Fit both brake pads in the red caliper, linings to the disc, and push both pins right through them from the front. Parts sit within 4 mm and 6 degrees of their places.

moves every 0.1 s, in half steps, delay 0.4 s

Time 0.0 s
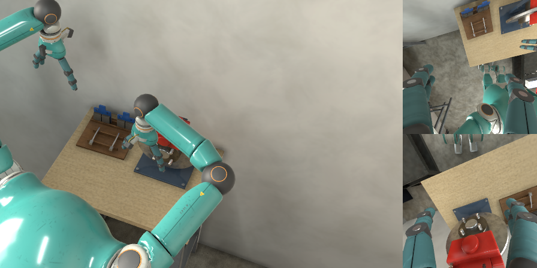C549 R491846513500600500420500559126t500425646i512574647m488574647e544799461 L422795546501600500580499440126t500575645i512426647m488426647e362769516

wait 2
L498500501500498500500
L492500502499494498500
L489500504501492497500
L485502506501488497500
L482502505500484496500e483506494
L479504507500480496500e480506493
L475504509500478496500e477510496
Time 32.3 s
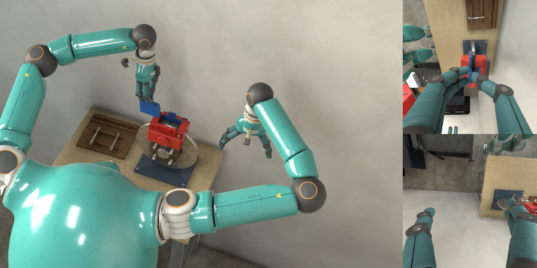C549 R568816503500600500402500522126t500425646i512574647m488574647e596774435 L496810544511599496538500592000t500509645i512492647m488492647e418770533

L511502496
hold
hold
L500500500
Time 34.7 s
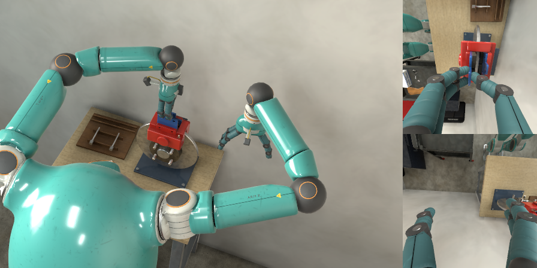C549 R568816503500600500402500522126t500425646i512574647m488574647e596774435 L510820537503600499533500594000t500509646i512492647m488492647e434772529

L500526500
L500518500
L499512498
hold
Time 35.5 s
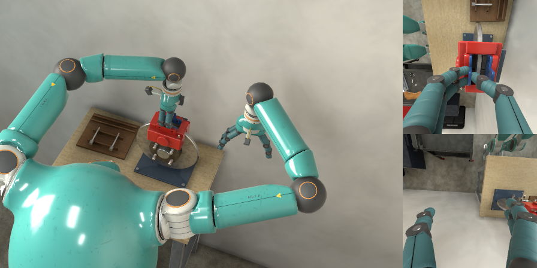C549 R568816503500600500402500522126t500425646i512574647m488574647e596774435 L511831537501600500533500594000t500509646i512492647m488492647e436777529

Lt500502500i500498500m500498500
Lt500502500i500497500m500497500
Lt500503500i500496500m500496500
L500498500t500507500i500493500m500492500
L500492500
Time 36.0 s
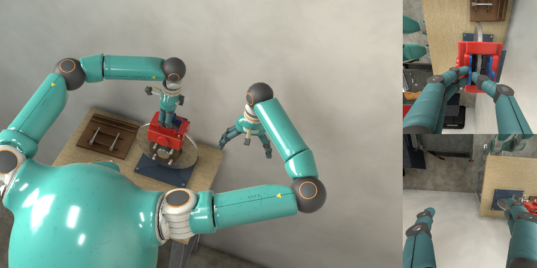C549 R568816503500600500402500522126t500425646i512574647m488574647e596774435 L511831537500600500534500594002t500510646i512491647m488491647e436777529

L500484500
L495478503500498500500m500498500
L487472505500494500500
L474472510502488499500
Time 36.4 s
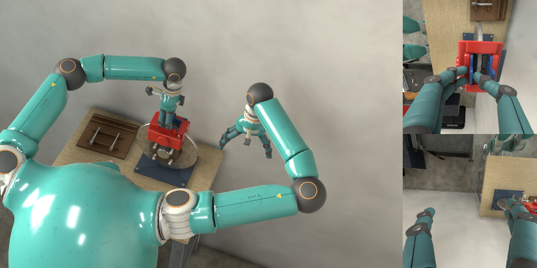C549 R568816503500600500402500522126t500425646i512574647m488574647e596774435 L511830536500600500534500594013t500515646i512486647m488486647e436777529

L458478519501482497500
L439492527501472497500
L426504532503466496500
L415514536503462496500
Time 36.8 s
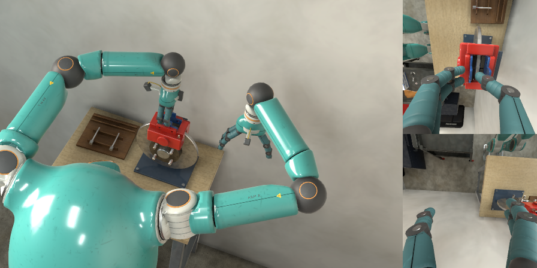C549 R568816503500600500402500522126t500425646i512574647m488574647e596774435 L509825537501600500530500595018t500518646i512483647m488483647e435775529

L411524538504458498500
L421538535504456498500
L430552530505456497500
L443566525505458497500
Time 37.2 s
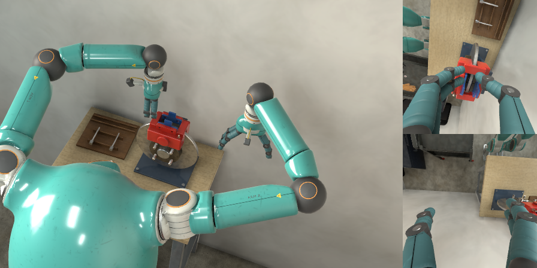C549 R568816503500600500402500522126t500425646i512574647m488574647e596774435 L495824543503600502509498600018t500518646i512483647m488483647e422773533

L453578519505458497500e457524505
L463590516504456500500
L468598513504456500500
L473600513506458499500
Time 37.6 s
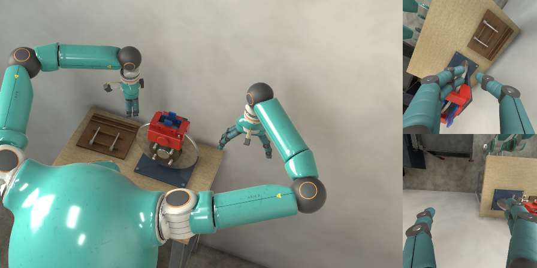C549 R568816503500600500402500522126t500425646i512574647m488574647e596774435 L478833551504600507475494597019t500518646i512483647m488483647e403776536

L475600512506462499500
L477598513504468500500
L480594513504472500500
L484578513504480500500
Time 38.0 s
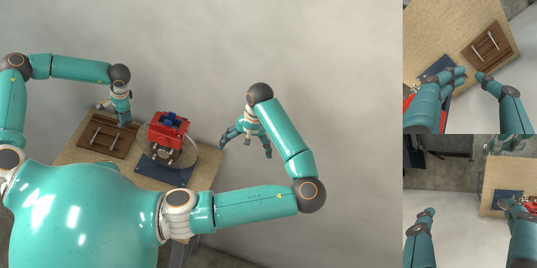C549 R568816503500600500402500522126t500425646i512574647m488574647e596774435 L471851554502599510449492585019t500518646i512483647m488483647e396783537

L488562511503488501500
L493542508
L496528505
L497512504
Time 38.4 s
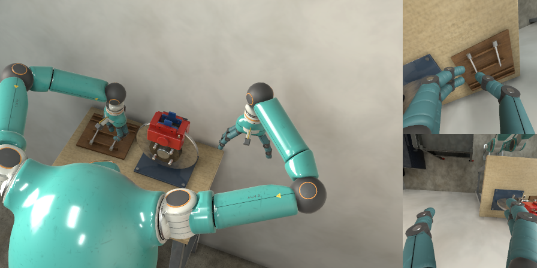C549 R568816503500600500402500522126t500425646i512574647m488574647e596774435 L466875558499599514427490567019t500518646i512483647m488483647e395794538

hold
hold
hold
L497504495
